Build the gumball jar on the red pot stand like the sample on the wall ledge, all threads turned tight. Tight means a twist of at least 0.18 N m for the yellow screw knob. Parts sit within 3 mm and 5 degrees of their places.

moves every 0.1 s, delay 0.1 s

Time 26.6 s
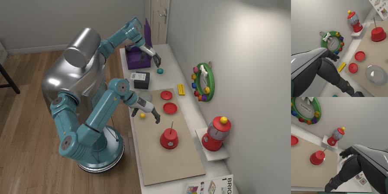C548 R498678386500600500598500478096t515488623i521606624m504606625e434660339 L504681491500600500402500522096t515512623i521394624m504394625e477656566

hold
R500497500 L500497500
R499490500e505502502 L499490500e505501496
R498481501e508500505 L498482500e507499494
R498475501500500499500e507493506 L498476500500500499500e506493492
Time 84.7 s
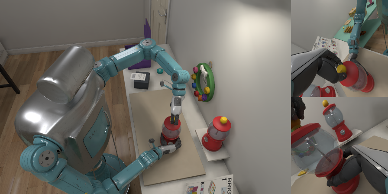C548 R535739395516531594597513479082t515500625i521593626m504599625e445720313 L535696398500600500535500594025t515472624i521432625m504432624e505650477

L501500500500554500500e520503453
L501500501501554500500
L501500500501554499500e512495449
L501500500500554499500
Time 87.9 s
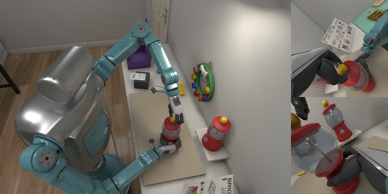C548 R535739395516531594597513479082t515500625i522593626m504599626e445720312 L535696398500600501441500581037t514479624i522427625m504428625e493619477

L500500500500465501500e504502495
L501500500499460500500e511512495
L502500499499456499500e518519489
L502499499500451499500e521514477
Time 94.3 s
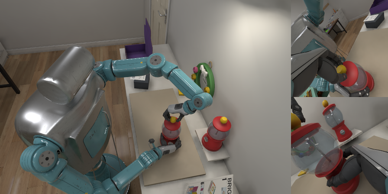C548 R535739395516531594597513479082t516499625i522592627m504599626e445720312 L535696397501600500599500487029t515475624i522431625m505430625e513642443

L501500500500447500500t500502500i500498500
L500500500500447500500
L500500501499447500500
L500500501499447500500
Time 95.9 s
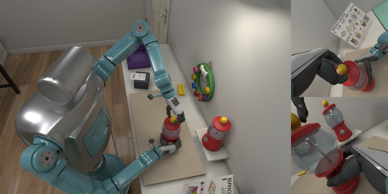C548 R535739395516531594597513479082t515499625i522592627m504599626e445720312 L535697398499600501418499557035t515479624i522428625m505428625e497623476

L501499500499450499500
L501500500500447499500m499499500
L500500500501446500500
L500500500500446500500e510493448
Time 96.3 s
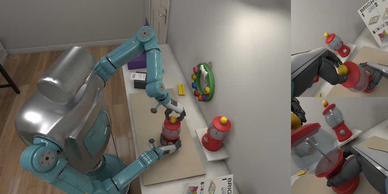C548 R535739395516531594597513479082t515499625i522592627m504599626e445720312 L536697397500600500401500488036t514479624i521427625m504427625e503622460

L500500500500447500500
Rt501524501i498488501 L500500500500447500500e506502455
L500501500500447501500t501500500e504504458
L500501500500450500500e502504464
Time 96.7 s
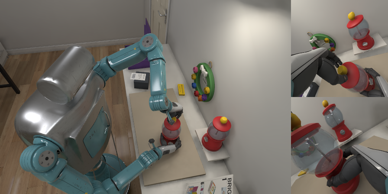C548 R535739395516531594597513479082t515499625i521593627m504599626e445720312 L536697397500600499446499416037t515479624i521427625m504427625e506622442

L500500500501456500500
L500500500500469500500
L501500500500485500500
hold
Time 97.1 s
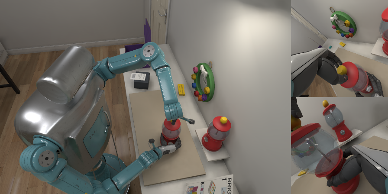C548 R535739395516531594597513479082t515499625i521593627m504599626e445720312 L535697397500600500489500401037t515479624i521427625m504427625e507625434

hold
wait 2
Lt500498500i500502500m500502500
Lt500493500i500507500m500508500
Lt500489500i500511500m500511500
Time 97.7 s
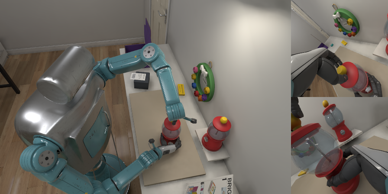C548 R535739395516531594597513479082t515499625i521593627m504599626e445720312 L536696397500600500490500401033t515477624i521430625m504429625e507625434

Lt500499500i501500500m500499500
Lt500496499i500499500m500497500
L500501501t501491497i500502498m501498499
L500501501500501500500t501489497i500505498m501501499
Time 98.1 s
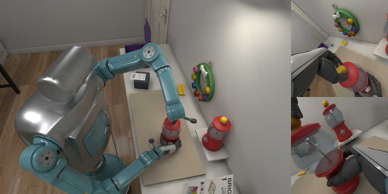C548 R535739395516531594597513479082t515499625i521593627m504599626e445720312 L536696397500600500490500401028t515475624i521432625m504431625e507625434

L500501501500508500500t501487497i500507498m500505499
L500501500500517500500
L500500500500532500500t500489498e496490514
L500500501500546500500m500502500
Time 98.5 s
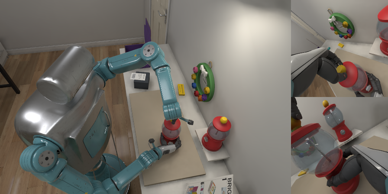C548 R535739395516531594597513479082t515499625i521593627m504599626e445720313 L536697397500600500465500406025t516473624i521433624m504433625e506623437

L500500501500553500500m501502499
L500501501500554500500e494492539
L499501500500554500500
L499501500500555500500
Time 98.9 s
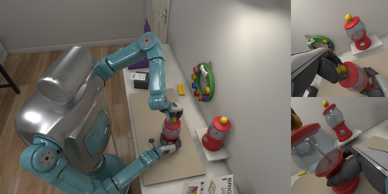C548 R535739395516531594597513479082t516500625i521593627m504599626e445720313 L535697397500600500410500457025t516473624i521433624m504433624e503620453

L500501501500555500500e490509553
L499500501500554500500e490518554
L499500501500554500500
L500500501500554499500
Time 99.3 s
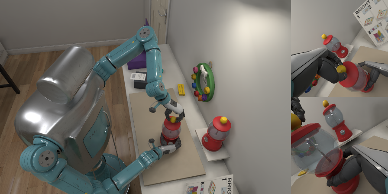C548 R535739395516531594597513479082t516499625i521593627m504599626e445720313 L535697397499600501406499533025t517473624i521433625m504433624e500626474

L500501501499549499500
L501500501499543500500
L501500501499541500500e499524515
L501500500499540500500t498490497i499507499e505534510
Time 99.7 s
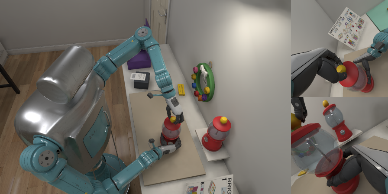C548 R535739395517531594597513479082t516500625i521593627m504599626e445720313 L534697397500600500451499587025t517472624i521433625m504432625e497634484

L501500501499540500500e509537503
L502500501500544500500e512535493
L501500501500550500500
L501501501500553500500
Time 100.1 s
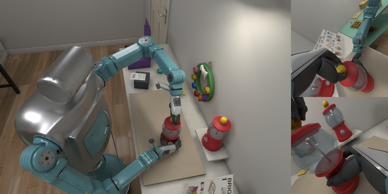C548 R535739395517531594597513479082t516500625i521593627m504599626e445720313 L535697398500600501506499600025t516472624i521433625m504432625e502648482

L501501500499554500500
L501500500499554500500e522506455
L501500500500555500500
L501500500501555500500e515495447
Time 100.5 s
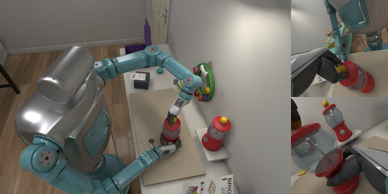C548 R535739395517531594597513479082t516500625i521593627m504599626e445720313 L535697398500600500574500567025t515472624i521433625m504432625e510652465

L500500499501554500500
Rt500524501i500488501m500489501 L500500499500554499500
L500500499500554500500e503492455
L500500499501551500500e499479460
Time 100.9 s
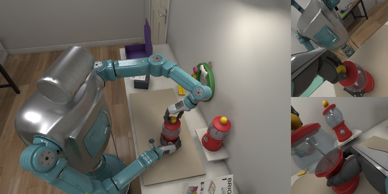C548 R535739395517531594597513479082t516499625i521593627m505599626e445720312 L535697398500600499600500495025t515473624i521434625m504432624e514649445

L500500499501545499500e496472468
L500500500501531500500e495479480
L500500500500515500500
hold
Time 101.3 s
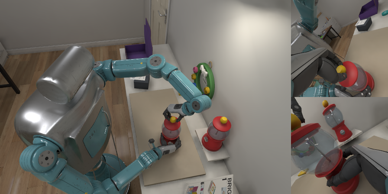C548 R535739395516531594597513479082t516499625i522593627m505599626e445720313 L535697398500600500588500452025t515473624i521434625m504432624e513642436

hold
Lt499490498i500505499m500503499
L500500500501498500500t500495499i500502499m500502499
L500500500501495500500t500500499i500499500m500499500
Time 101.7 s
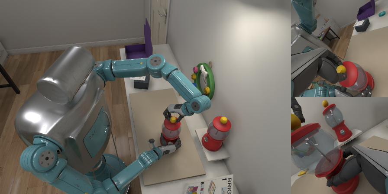C548 R535739395516531594597513479082t516499625i522593627m505599626e445720312 L535697398500600500588500453026t515474624i521433625m504432624e513642436

L500500499500489500500t500501500
L501500499499482500500t500501500i500498500m500498500
L501500499500468500500t500502500i500498500m500498500e501501515
L501500499500455500500t500502500i500498500m500497500
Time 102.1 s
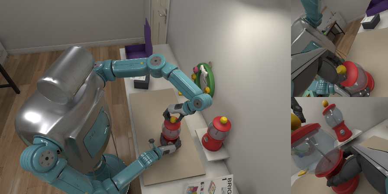C548 R535739395516531594597513479082t516499625i522593627m505599626e445720312 L535697397500600500598500479030t515475624i521431625m504430625e513642439

L501500500500448500500t500502500e499498538
L500500501500447500500i499499500m500499500
L500500501500447500500e492494550
L500500500499447500500e489498553
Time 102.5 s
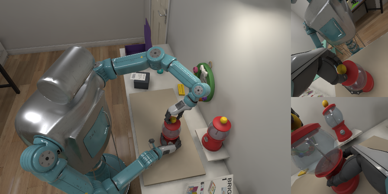C548 R535739395516531594597513479082t516499625i522593627m505599626e445720312 L536697397500600501585499552033t515477624i521429625m504428625e511641457

L500500500499447500500
L500499501499447500500
L500500501500447500500t500501500e478487540
L500500500500447500500i501500500
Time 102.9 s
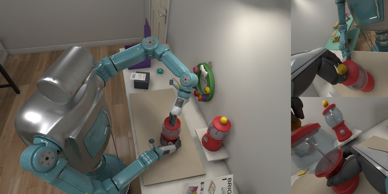C548 R535739395516531594597513479082t516499625i522593627m505599626e445720312 L536697398500600501524499597034t515477624i520429625m504428625e503638476

L500500499499452500500
L500499499499458500500e482469509
L500500500499462500500i500499500m500499500
L500499500499465500500t500501500
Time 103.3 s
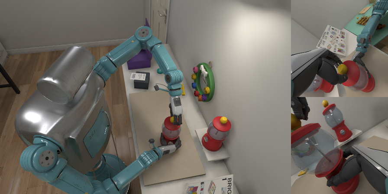C548 R535739395516531594597513479082t516499625i522593627m505599626e445720312 L536697398500600500462500592034t515478624i521428625m504428625e496626480

L500500500500468501500t500501501m500499501e491469484
L500500500500469501500e497485489
L500501500500465500500e504502496
L501500499500459500500e513515494
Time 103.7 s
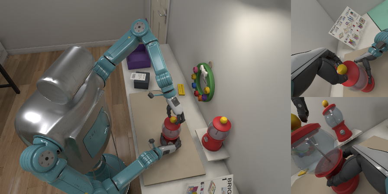C548 R535739395516531594597513479082t515499625i522593627m505599626e445720312 L535697398499600501424499565036t515479625i521428625m504427626e494619476

L502499499500454499500e519519487
L502499499500450499500
L501500500500447500500
L501500500500446500500
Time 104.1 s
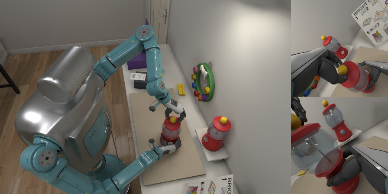C548 R535739395516531594597513479082t516500626i522593627m505599626e445720312 L536697397500600500400500499036t515479625i521428625m504427626e501622465

L500501500500446500500
L500501500500447500500e508498452
L500500500500447500500
L500500500501447500500e504504459
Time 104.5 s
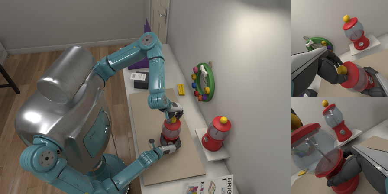C548 R535739395516531594597513479082t516500626i522593627m505599626e445720313 L536697397500600499429500429036t515479625i521428625m504427626e505621446

L500500500501449500500e501503464
L500501500500455500500
L501500500500467500500
L501500501500484500500
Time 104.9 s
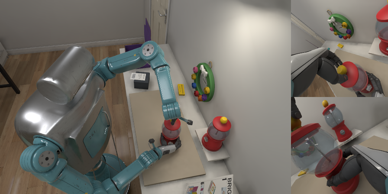C548 R535739395516531594597513479082t516499625i522593627m505599626e445720313 L535697397500600500486500401036t515479625i521428625m504427626e506624434

Rt501524500m499489500
L500500500
hold
Lt500494500i500505500m500506500
Li500510500m500511500
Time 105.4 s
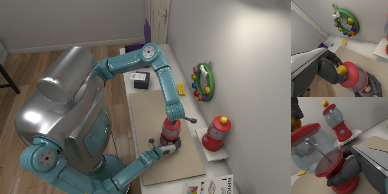C548 R535739395516531594597513479082t516500625i522593627m504599626e445720312 L535697397500600500490500401034t515478625i521428625m504428626e507624434

Lt500494500i500510500m500508500
Lt500499500i500505500m500506500
Lt501495499i500501499m500501499
Lt501489497i500504498m500502498
Lt501484496i499507498m500504498
Li499508498m500505498
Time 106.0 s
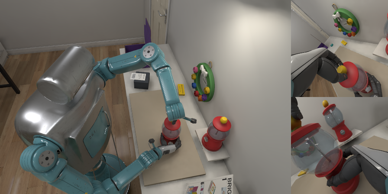C548 R535739395516531594597513479082t516500625i522593627m504599626e445720313 L535697397500600500489500401025t515474624i521434625m504434625e507624434

L500500501500503500500
L500501500500510500500
L500501500500523500500
L500501500500539500500e496489519
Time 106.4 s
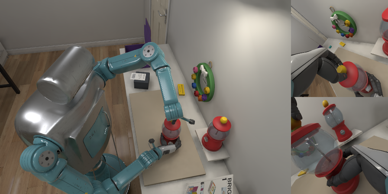C548 R535739395516531594597513479082t516500625i522593627m504599626e445720313 L536697397500600500473500404024t515474624i521434625m504435625e506623436

L500501500500549500500
L500501500500553500500
L500501500500553500500e494495540
L500501500500553500500
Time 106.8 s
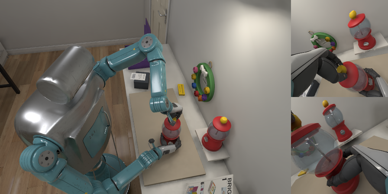C548 R535739395517531594597513479082t516500625i522593627m504599626e445720313 L535697397500600500410500456024t515474624i521434625m504435625e504620450

L499500500500554500500e491504550
L499501501500554501500e492517556
L499501501500553501500
L499501501499553500500
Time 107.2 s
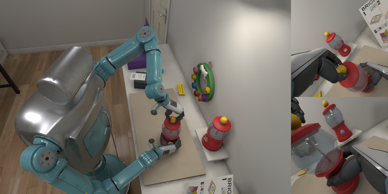C548 R535739395516531594597513479082t516500625i522593627m504599626e445720313 L535697397500600501403499522024t516473624i521434625m504435625e500625471

L500501501499551500500
L500501501500545500500
L500501501500540501500t499487496i500509497
L501500501499539501500e501524512
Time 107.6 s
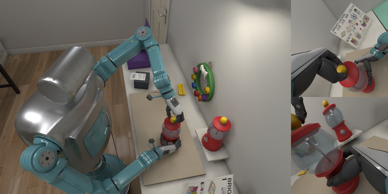C548 R535739395516531594597513479082t516500625i522593627m504599626e445720313 L535697397500600501438499578024t515473624i521434625m504434625e497632483

L501500501499539501500e506535509
L501500501500540500500e511539502
L501500501500545500500
L501500502500550500500
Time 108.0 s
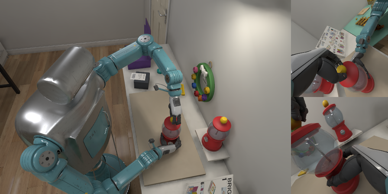C548 R535739395517531594597513479082t516500625i522593627m504599626e445721313 L535697397500600500493500600024t515473624i521434625m504434625e501646483

L501500501500553500500
L500500501500554499500
L500500500500555499500
L501500501500554500500e517502451
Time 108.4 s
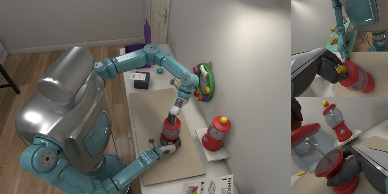C548 R535739395517531594597513479082t516500625i522593627m504599626e445721313 L535697398500600500565500576024t515473624i521434625m504434625e509652469

L501500501501554500500e514494447
L501500501501554499500
L501500500501554499500e505493452
L501500500501553499500e501485457
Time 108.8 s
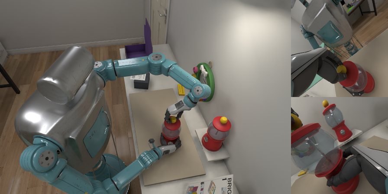C548 R535739395517531594597513479082t516500625i522593627m504599626e445720313 L535697398500600499600500508024t514473624i521434625m504434625e514650448

L501500500501548499500e498480465
L501500500501541500500e495477473
L501500501500525500500
L500499501500510500500
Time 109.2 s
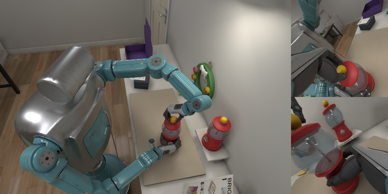C548 R535739395516531594597513479082t516500625i522593627m504599626e445720313 L535697398499600500588500453024t514473624i521434625m504434625e513642436

hold
hold
L500500500500498499500t500489498i499507499
L501500500500495499500t500496499i500502499m500502499
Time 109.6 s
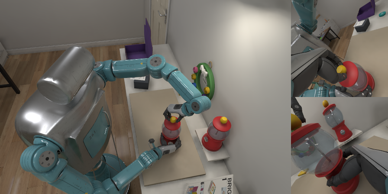C548 R535739395516531594597513479082t516500625i522593627m504599626e445720313 L535697398500600500588500453024t514474624i521435625m504434625e513642436

L501500500500489500500t500501500i500499500m500499500
L501500499500482500500e501501505
L501500499500468500500t501502500i500498500m500498500
L501500499500455500500t501502500i500498500m500498500e500500527
